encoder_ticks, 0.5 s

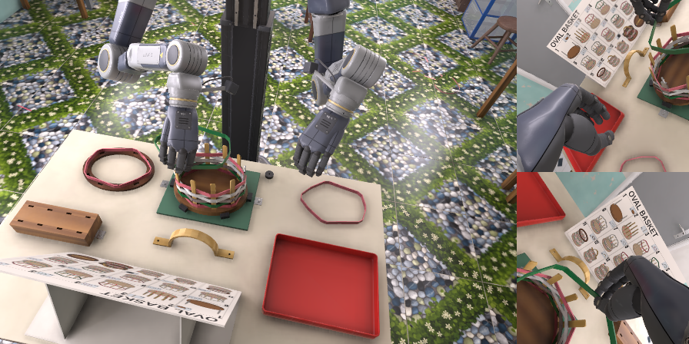R joints 22 34 -69 105 2 -87 32, 483 -38 188, 12 -15 -98, 95 29 7, 0, tips 15 41 123, 21 53 125, 4 53 125, -13 49 122, -28 50 109. L joints 49 20 -33 115 37 -100 -28, 434 239 217, 0 0 -100, -86 50 0, 17, tips 15 -31 124, 21 -63 126, 4 -63 126, -13 -64 121, -27 -66 109. Torso joints 660. Base. Camera 977 170 813, -63 -5 -77, -16 98 7
2298,2433,1268,3246,2065,1058,2412,0,15,41,123,21,53,125,4,53,125,-13,49,122,-28,50,109,2609,2276,1670,3358,2466,915,1725,17,15,-31,124,21,-63,126,4,-63,126,-13,-64,121,-27,-66,109,660,0,0,2048

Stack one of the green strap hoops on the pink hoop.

2685,2317,1200,3365,2147,1127,2133,0,17,55,118,20,43,121,4,50,123,-13,49,122,-27,51,109,2608,2278,1670,3357,2467,914,1727,17,15,-31,125,21,-64,125,4,-63,125,-13,-64,121,-27,-65,109,659,0,0,2048
